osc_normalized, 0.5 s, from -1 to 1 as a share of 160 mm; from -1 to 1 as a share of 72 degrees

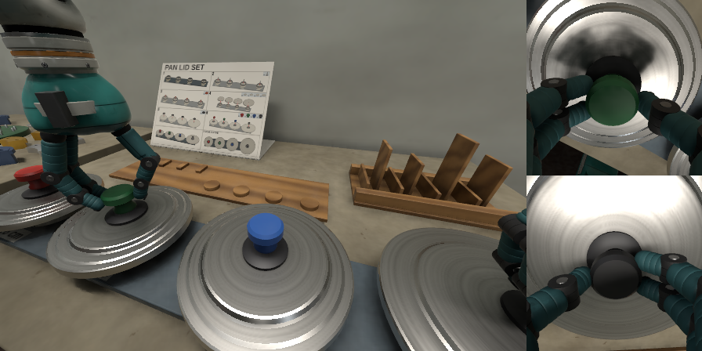R 344 -169 88, 0 -1 -100, 2 100 -1, 31, tips 0 -25 145, 12 24 146, -12 24 147. L 334 292 85, 1 0 -100, 56 -83 0, 32, tips 0 25 145, 12 -24 146, -12 -24 147. Base. Head 19 29. Camera 193 30 234, 83 29 -48, 33 -94 0

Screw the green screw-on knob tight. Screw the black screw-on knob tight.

[-0.010, 0.007, -0.001, -0.001, -0.003, -0.808, 0.74, 0.000, 0.000, 0.000, 0.000, 0.000, 0.000, 0.000, 0.000, 0.000, -0.009, -0.002, -0.002, 0.008, 0.004, -0.802, 0.73, 0.000, 0.000, 0.000, 0.000, 0.000, 0.000, 0.000, 0.000, 0.000, 0.000, 0.000, 0.000, 0.000, 0.000]
